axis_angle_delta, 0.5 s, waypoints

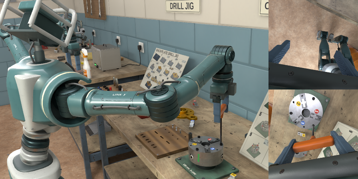R 501 -446 218, 1 0 -100, 91 43 1, 83. L 269 318 312, 0 0 -100, 0 -100 0, 110. Base. Camera -233 -1080 628, 50 81 -31, 84 -54 -7

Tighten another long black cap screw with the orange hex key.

right position: 0.1 -0.1 -0.7; rotation: 0.05 -0.27 -0.96 0.1; gripper: 7.3
base: 0.0 0.0 0.0
